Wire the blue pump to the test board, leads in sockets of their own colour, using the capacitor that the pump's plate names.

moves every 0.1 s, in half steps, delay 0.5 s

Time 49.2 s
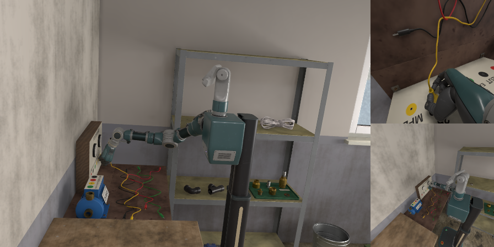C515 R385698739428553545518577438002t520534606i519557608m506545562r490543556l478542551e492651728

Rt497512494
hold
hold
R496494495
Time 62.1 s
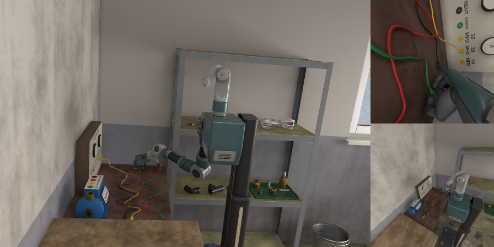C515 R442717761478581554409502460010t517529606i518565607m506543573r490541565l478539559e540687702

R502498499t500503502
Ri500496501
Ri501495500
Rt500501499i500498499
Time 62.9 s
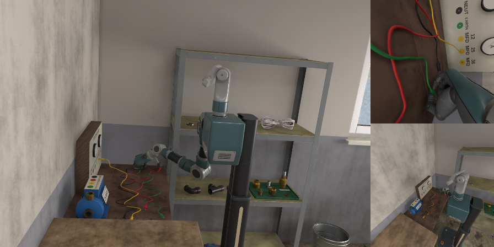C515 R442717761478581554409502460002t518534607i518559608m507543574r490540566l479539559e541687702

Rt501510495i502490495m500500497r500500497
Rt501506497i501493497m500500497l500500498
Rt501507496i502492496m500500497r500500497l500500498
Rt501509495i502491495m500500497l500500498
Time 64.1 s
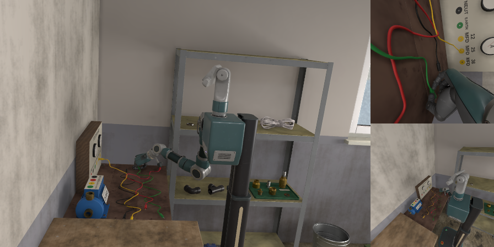C515 R442716761478581554409502460001t518535606i520558608m507544564r490541557l478541552e541687702

R501498498r500501500
R500496494
R490484480
R477474465502496499500
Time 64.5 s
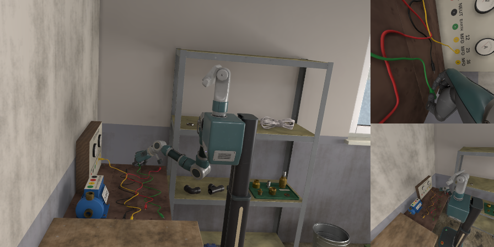C515 R442712761478581554409502460002t518535607i519558608m507545563r490542556l478542551e540687704

R466468452509486495500
R462470443515474489500
R456470436523464485500e472490519
R454472430526460484500
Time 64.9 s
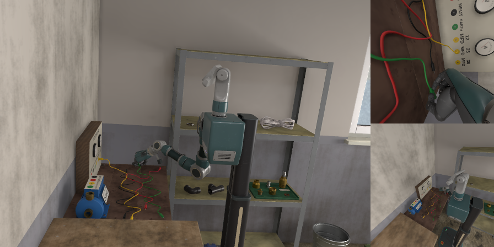C515 R441711760478581554409502460002t518535607i518558608m507545562r490543556l478542551e540687703

R453476429528456483500
R456480430528456483500t500506496i501494496
R456484432526456484500t500508496i501493496
R456486432526456484500t501509495i502491495
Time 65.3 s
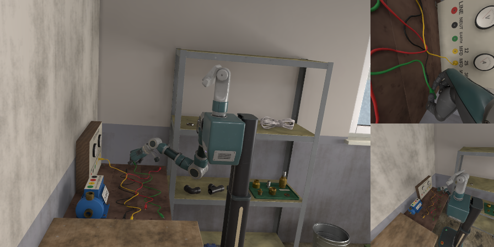C515 R434705750475578558415510449002t518535607i518558608m507545562r490543556l478542551e537686704

R455486434526456484500t501510495i502490495e447480518
R454488437528456483500t501512494i502489494e443478511
R454490439528456483500i502489493e440476510
R453492441528456483500t501513493i502488493e438472508
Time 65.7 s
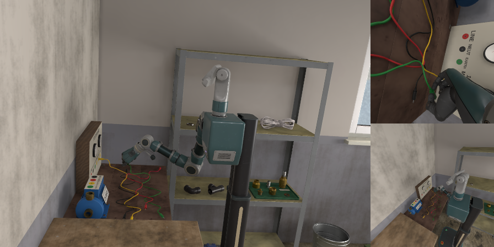C515 R423700735464568564440535428002t518534606i518558608m507545562r490543556l478542551e528682710

R452494444526456482500e436470503
R451496448526456482500e434468497
R454498458523460485500e441472493
R458500467519468488500
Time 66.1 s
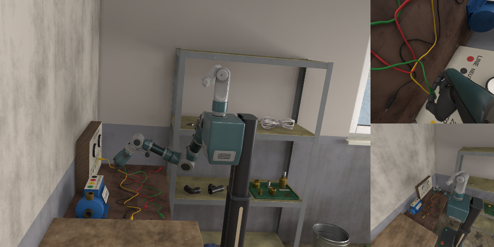C515 R412698722451560563469556423002t518535606i518558608m507545562r490543556l478542551e517678713

R464500478514478492500
R473502485509486495500t501511494i502490494
R485500492t501510495i502491495
Rt501506498i501494497
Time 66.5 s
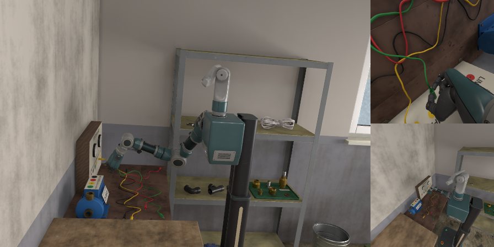C515 R402697711440556557500572431002t518535606i518558608m507545562r490543556l478542551e504672713

hold
hold
Rt500506497
hold
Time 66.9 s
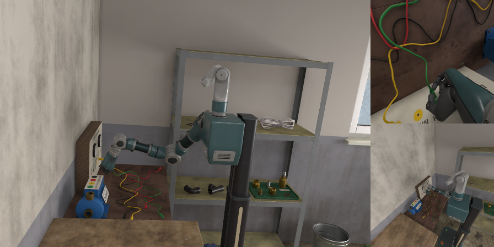C515 R395698708436554554511577437002t518535606i518558608m507545562r490543556l478542551e497669711

R499498498
R491498499
R485498498
R487498498
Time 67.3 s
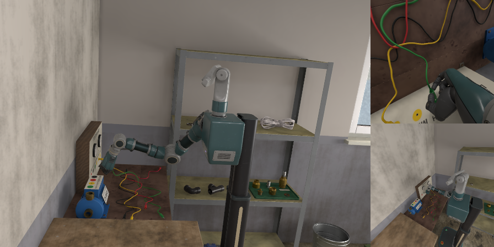C515 R395698708436554554511576436002t518535607i518558608m507545562r490543556l478542551e497669711

R491498499
R491496499
R491498497
R490498495
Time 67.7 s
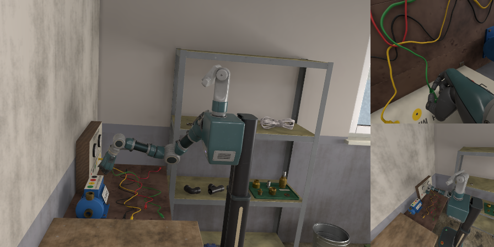C515 R394698708436554554511576436002t518535607i518558608m507545562r490543556l478542551e497668710

R493498496
R495496497
Rt500508497i502492496
Rt500509496i502491495
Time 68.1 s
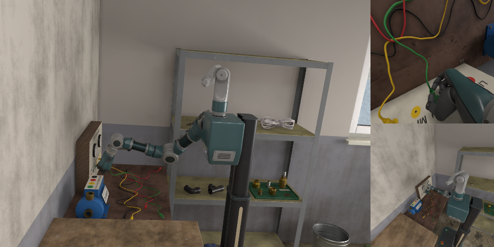C515 R391698708436554554511576436002t518535607i518558608m507545562r490543556l478542551e494667709

Rt500510495i502490494
Rt500512494i502488493
hold
hold
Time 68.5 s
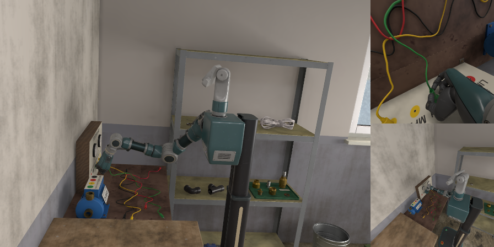C515 R390698708436554554511576436002t518535607i518558608m507545562r490543556l478542551e493666709

Rt500513493
R499500496
hold
R498500494
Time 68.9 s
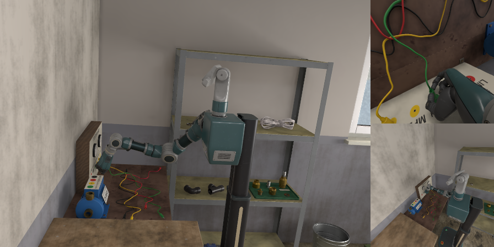C515 R390697708436554554511576436002t519535607i522557608m507545562r490543556l478542551e493666709

R496500495
hold
R494500495
hold
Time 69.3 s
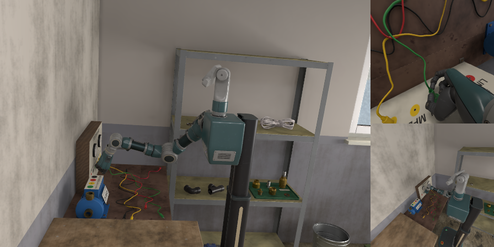C515 R390697708436554554511576436001t519535606i523557608m507545562r490543556l478542551e493666709

R492498494
R492498494
hold
hold
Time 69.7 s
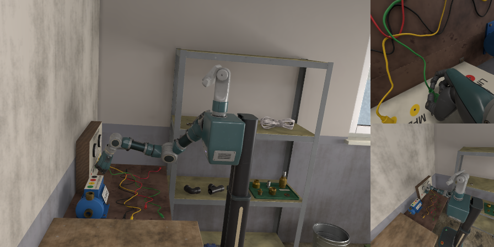C515 R389697708436554554511576436001t520535606i523557608m507545562r490543556l478542551e492666708

hold
Rt501513494i498488493
R501500496
R505500496t500510495i498489493
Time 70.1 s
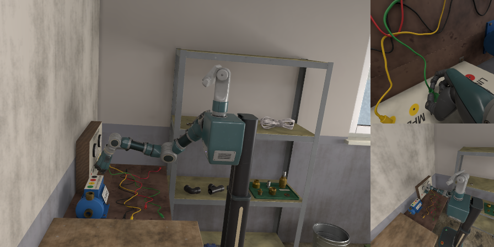C515 R388697708436554554511576437001t520535606i523557608m507545562r490543556l478542551e491666708

Rt500503498i501496498
Rt500500499i504500500
R504494499t499499500i504501500
R504496501501498502500t499498500i502502500
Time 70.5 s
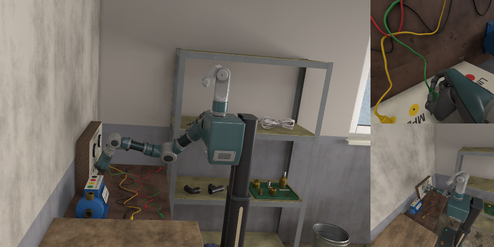C515 R389698707436554554511576436002t520535607i520557608m507545562r490543556l478542551e492666708

R506500500500490506500t499497500i501502500
R510500499498482515500t499495500i500505500m500499503r500499502l500499501
R521500502498478520500t500497500l500499502
R530498503499478519500t499499500i498504500m500499507r500498503l501498503
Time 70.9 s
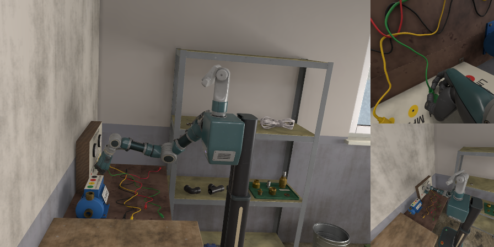C515 R389697707436554554511576436003t520533607i522558608m507545562r490543556l478542551e492666708

R523498501499486511500i497501500m500499507r500497504l501498505
Rm500499507r500499506l500500504
Rt499501500i497500500m499500505l500500503
Rr500501503
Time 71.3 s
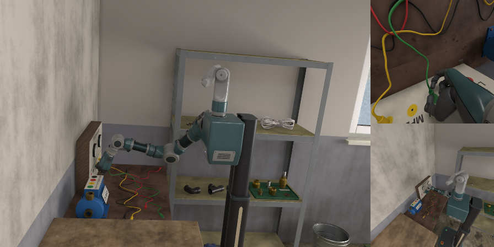C515 R390698707428550548511577437009t519529607i523562608m507545564r490543557l478541551e496668711

Rr500500502l501500502
R500502500501500502500m500500501r500500502
R496504501t500503500i500497500l501499502
R496504501t500505500i500495500r500500501
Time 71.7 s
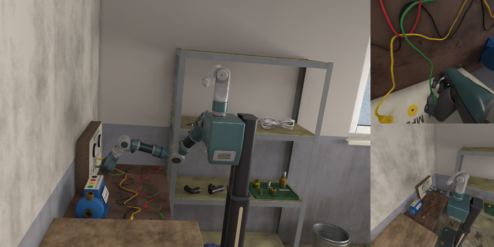C515 R393697707421545541511577437009t518529607i519564608m507543572r490541563l478540557e503670716

Ri500495500
Ri501495500
Ri501495500
Rt500501500i501495500
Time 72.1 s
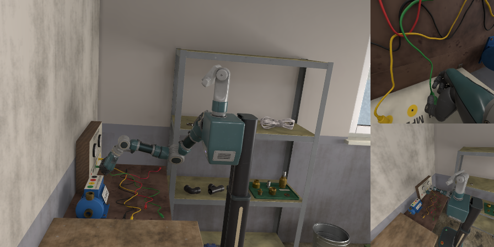C515 R392698708421545541511577437008t518530607i518564608m506544574r490541565l479540559e503670715

Rt499502500i500495500
Rt499503499i500495499
Rt500499499i500499499
Rt501504497i501494497m500500499r500500499l500500499
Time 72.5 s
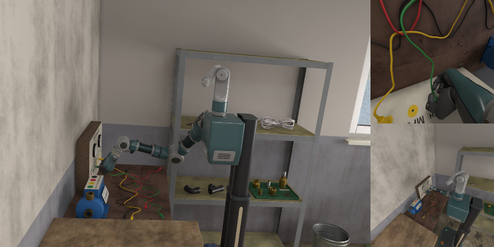C515 R392698708421545541511577437000t518535607i519558608m506543574r490541566l479539559e503670715

Rt501510495i502490494m500500497r500500497l500500498
Rt502513493i503487492l501500497
Rm500500497r500500497
Rt501509496i502491495m500500497r500500497l501501497
